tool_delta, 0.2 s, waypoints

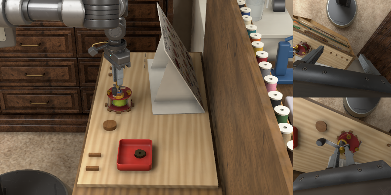R -111 908 1494, 0 100 0, -53 0 85, 18. L -335 763 1767, 0 100 0, -22 0 98, 110. Base. Camera 1912, -1 55 83, 100 1 0

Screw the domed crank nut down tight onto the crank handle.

R500500499500500499521 L499501500 B500500500
